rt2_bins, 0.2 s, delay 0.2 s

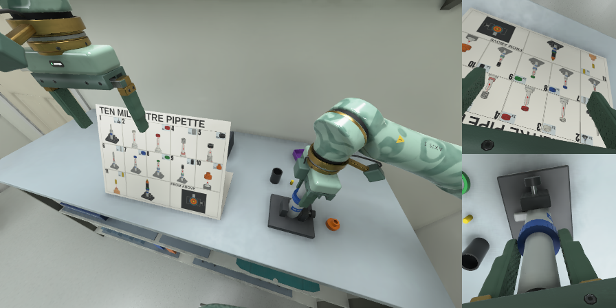R 415 -155 130, 0 1 -100, -100 8 0, 42. L 413 262 320, 0 0 -100, 1 100 0, 110. Base. Camera 186 9 485, 71 7 -70, 10 -99 0

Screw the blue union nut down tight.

0 128 128 128 128 128 128 135 128 128 128 128 128 128 0 128 128 128
